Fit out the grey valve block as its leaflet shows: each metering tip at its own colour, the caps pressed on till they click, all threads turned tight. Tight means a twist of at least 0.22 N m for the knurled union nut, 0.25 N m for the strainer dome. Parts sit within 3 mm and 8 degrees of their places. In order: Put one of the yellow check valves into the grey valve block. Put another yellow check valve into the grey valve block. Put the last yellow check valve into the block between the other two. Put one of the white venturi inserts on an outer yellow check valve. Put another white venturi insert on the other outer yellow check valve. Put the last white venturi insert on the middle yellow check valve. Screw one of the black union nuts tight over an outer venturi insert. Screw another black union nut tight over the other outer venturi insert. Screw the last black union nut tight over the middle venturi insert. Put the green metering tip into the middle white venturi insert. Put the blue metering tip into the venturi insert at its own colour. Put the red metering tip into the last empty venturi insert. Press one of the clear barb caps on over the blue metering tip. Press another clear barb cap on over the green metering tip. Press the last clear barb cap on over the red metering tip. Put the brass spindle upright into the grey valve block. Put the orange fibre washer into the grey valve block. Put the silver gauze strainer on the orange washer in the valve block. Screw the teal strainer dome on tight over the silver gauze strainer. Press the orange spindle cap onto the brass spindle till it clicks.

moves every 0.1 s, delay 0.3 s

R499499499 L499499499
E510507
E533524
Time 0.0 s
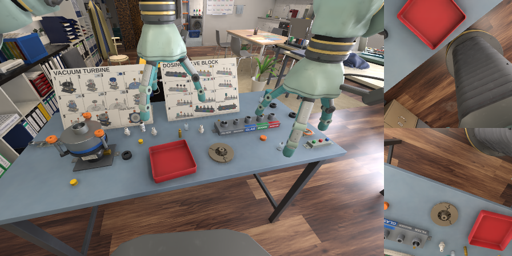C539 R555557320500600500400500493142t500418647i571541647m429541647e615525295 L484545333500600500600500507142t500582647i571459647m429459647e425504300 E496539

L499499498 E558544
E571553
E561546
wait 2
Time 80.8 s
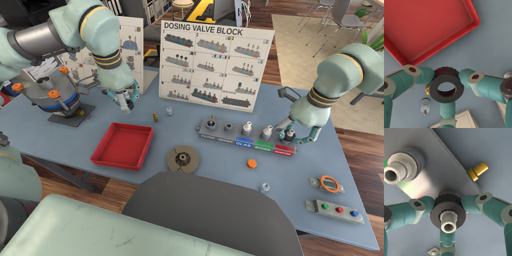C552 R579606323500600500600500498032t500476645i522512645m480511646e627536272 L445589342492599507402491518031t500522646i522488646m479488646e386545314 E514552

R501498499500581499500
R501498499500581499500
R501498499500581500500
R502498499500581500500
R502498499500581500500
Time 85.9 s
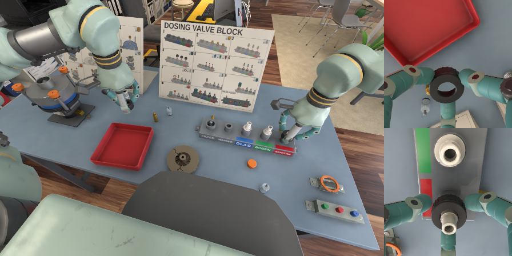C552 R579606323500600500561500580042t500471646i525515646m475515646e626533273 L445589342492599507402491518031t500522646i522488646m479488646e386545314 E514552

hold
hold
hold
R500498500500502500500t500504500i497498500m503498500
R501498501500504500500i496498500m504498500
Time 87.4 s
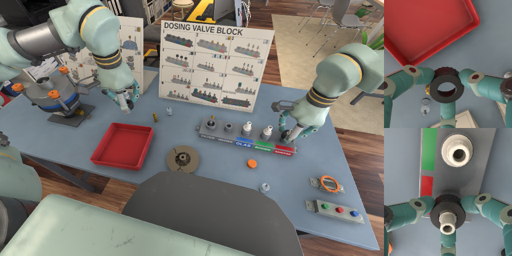C552 R579606324500600499567501574032t500476646i521512646m480512646e626533273 L445589342492599507402491518031t500522646i522488646m479488646e386545314 E514552

R500499499500580500500t500520490i476486486m523486486e500508502
R500498499500581500500 Le500496500
R500498499500581500500
R500498499500581500500
R501498499500581500500
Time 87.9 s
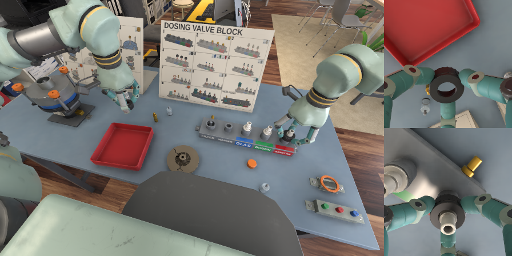C552 R579606324500600500597500477031t500476646i520512646m480512645e627537273 L445589342492599507402491518031t500522646i522488646m479488646e386545314 E514552

R501498499500581500500
R501498499500581499500
R501498499500580499500
R501498499500580500500
R501498499500581500500t500519491i477484486m523485486
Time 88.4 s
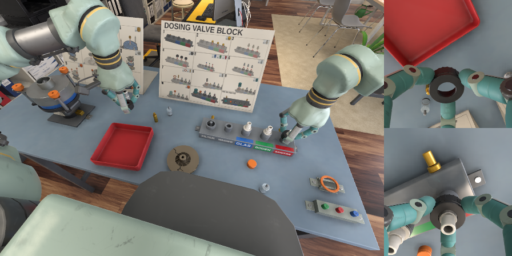C552 R579606324500600500526500403031t500476646i520512646m480512645e628541273 L445589342492599507402491518031t500522646i522488646m479488646e386544313 E514552

R501498499500581500500
R501498499500581500500
R501498499500581500500
R501498499500581500500
R501498499500581500500
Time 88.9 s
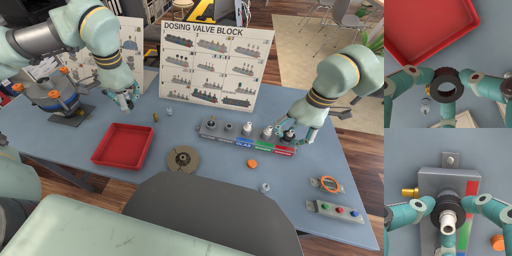C552 R579606324500600500427500431031t500476646i520512646m480512645e628547273 L445589342492599507402491518031t500522646i522488646m479488646e386544313 E514552

R501498499500580500500
R501498498500580500500
R500498498500577500500
R500498498500557500500
hold
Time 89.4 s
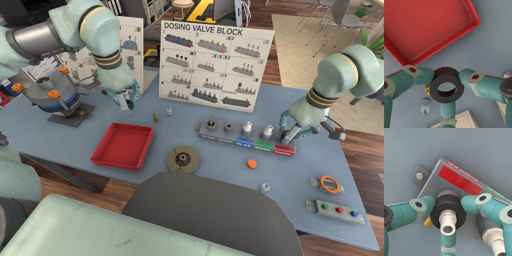C552 R579606324500600500405500531031t500476646i521512646m480512645e628554273 L445589342492599507402491518031t500522646i522488646m479488646e386544313 E514552

R500498498500514500500t500517492i479486488m519486489
Rt500515494i481488490m516487491
Rt500513494i483489491m514488492
Rt500515493i481487489m517487490
Rt500513495i484490492m514490493
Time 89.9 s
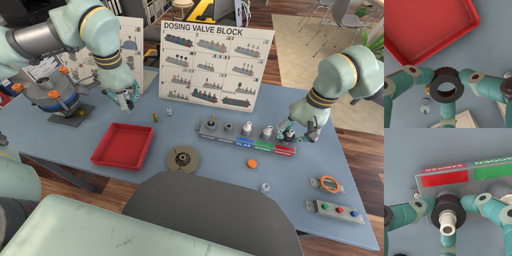C552 R579606324500600500440500580031t500476646i521512646m480512645e627559273 L445589342492599507402491518031t500522646i522488646m479488646e386544313 E514552

R501498498500498500500t500505499i495496498m505497498
R501498498500494500500t500499500i501500500m499500500
R501498498500484500500t500498500i502501500m498501500
R501499498500471500500t500497500i502501500m498501500
R500499498500453500500t500497500i502501500m498501500
R500499498500438500500t500498500
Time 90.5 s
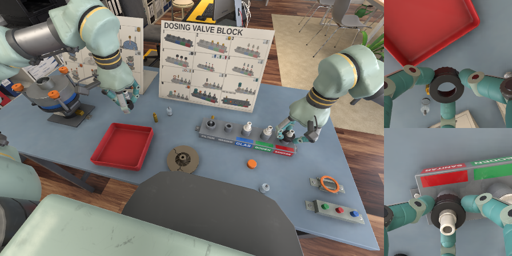C552 R579606324500600500439500579034t500475646i522513646m479513646e627559273 L445589342492599507402491518031t500522646i522488646m479488646e386544313 E514552

R500499498500428500500
R500499499500423500500i501500500
R500499499500421500500m500501500
R500498499500421500500
R500498499500421500500
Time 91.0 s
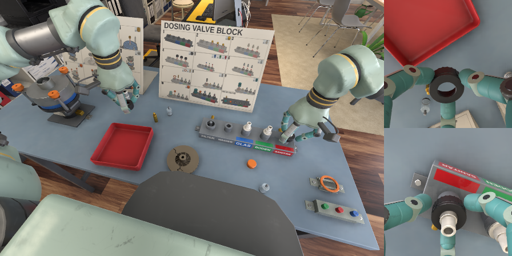C552 R579606323500600500405500530041t500471646i525514647m476514646e628554273 L445589342492599507402491518031t500522646i522488646m479488646e386544313 E514552

R500499499500421500500t500499500m499500500
R500499499500420500500i501501500m498500500
R500499499501420500500t500499500m498501500
R500499498500420500500t500499500
R500498498500420500500
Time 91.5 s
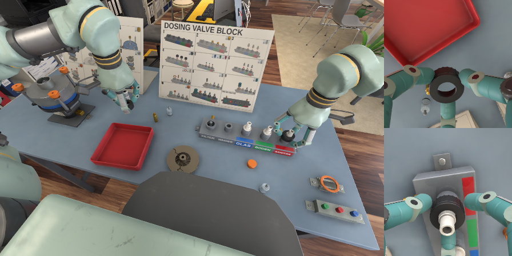C552 R579606323500600499427500432041t500471646i525514647m476515646e628548273 L445589342492599507402491518031t500522646i522488646m479488646e386544313 E514552

R501498499500421500500
R500499499500421501500
R500499499500421501500
R500499499500420500500
R500498499500420500500
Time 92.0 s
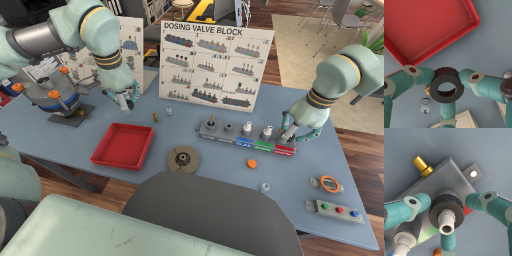C552 R579606323501600500525500403044t500470646i526515647m474515646e628542273 L445589342492599507402491518031t500522646i522488646m479488646e386544313 E514552

R500498499500420500500
R500499499500420500500
R501499499500421501500
R501499499500421501500
R501499499500421501500
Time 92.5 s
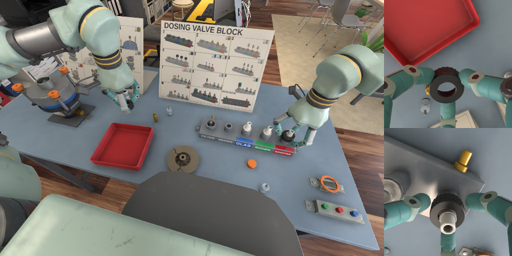C552 R579606323500600500597500475045t500470646i526515647m474515646e627537273 L445589342492599507402491518031t500522646i522488646m479488646e386544313 E514552

R500499499500420500500
R500499498500424500500
R500498499500444500500
R500499498500467500500
R500499499
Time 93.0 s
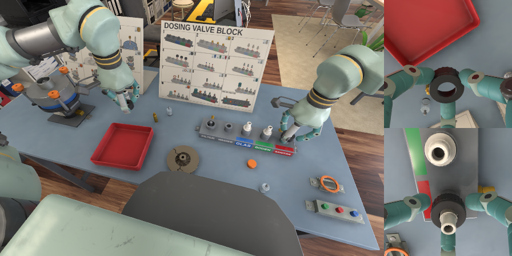C552 R579606323500600500569500572045t500470646i526515647m474515646e626533273 L445589342492599507402491518031t500522646i522488646m479488646e386544313 E514552

Lt499485493i481511490m522512488
hold
hold
R500498500500502500500t500503500i496498500m503498500 Lt499484493i479511490
R499498500500504500500t500504500i496497500m504498500 Lt499484493i479511489m522513487
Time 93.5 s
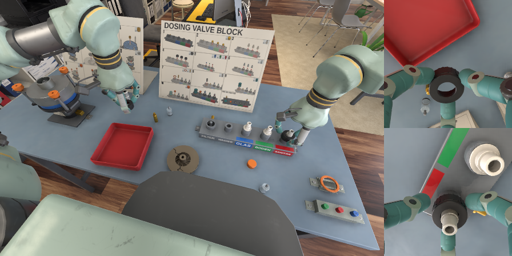C552 R579606323500600500527500596045t500470646i526515647m474515646e626531273 L445589342492599507402491518031t500522646i522488646m479488646e386544313 E514552

R499498500500507500500t500504500i496497500m504498500
R500499499500510500500t500504500i496497500m504498500
R500499499500520500500t500504500i496498500m504498500
R500499499500532500500t500503499i495497498m504497499 Lt499483493i478511489
R500499499500548500500t500509496i485493493m512492494 Lt499483493
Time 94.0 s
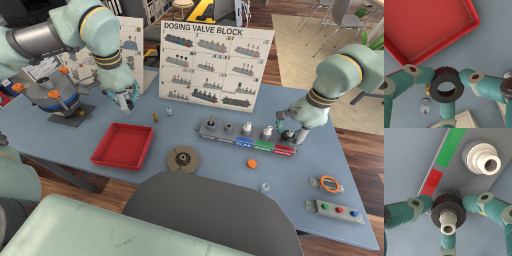C552 R579606324500600500530500596037t500473646i523513647m477514646e625531273 L445589342492599507402491518031t500522646i522488646m480488646e386544313 E514552

R500500499500560500500t500516493i478488488m520487489 Lt499483493
R500499498500568500500t500514494i480490490m518489491 Lt499484492m522513488
R500499499501572500500m517490491 Lt499484493i479510490m521513489
R500499498501574500500i482491491
R500499499500574500500
